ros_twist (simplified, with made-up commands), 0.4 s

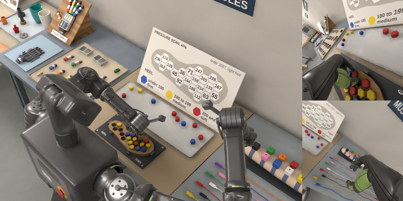R 423 -332 359, -18 3 -98, 98 -2 -18, 38, tips 15 21 124, 24 73 125, 6 73 125, -10 40 66, -21 39 59. L 419 139 38, -1 0 -100, -48 -88 0, 10, tips 15 -30 125, 15 -65 126, 6 -44 69, -10 -41 61, -21 -40 56. Base. Camera -285 -708 1373, 48 51 -71, 70 -71 -4

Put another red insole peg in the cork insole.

right_twist: {linear: {x: 0.000, y: 0.000, z: 0.000}, angular: {x: 0.00, y: 0.00, z: 0.00}}
right_gripper: {position: 0.038}
right_thumb: {thumb_x: 0.000, thumb_y: 0.000, thumb_z: 0.000}
right_index: {index_x: 0.000, index_y: 0.000, index_z: 0.000}
right_middle: {middle_x: 0.000, middle_y: 0.000, middle_z: 0.000}
right_ring: {ring_x: 0.000, ring_y: 0.000, ring_z: 0.000}
right_little: {little_x: 0.000, little_y: 0.000, little_z: 0.000}
left_twist: {linear: {x: -0.001, y: 0.001, z: 0.000}, angular: {x: 0.00, y: 0.00, z: -0.01}}
left_gripper: {position: 0.020}
left_thumb: {thumb_x: 0.000, thumb_y: 0.013, thumb_z: 0.000}
left_index: {index_x: 0.000, index_y: -0.010, index_z: 0.000}
left_middle: {middle_x: 0.000, middle_y: 0.001, middle_z: 0.011}
left_ring: {ring_x: 0.000, ring_y: 0.002, ring_z: 0.011}
left_little: {little_x: -0.001, little_y: 0.000, little_z: 0.007}
cmd_vel: {linear: {x: 0.000, y: 0.000}, angular: {z: 0.000}}
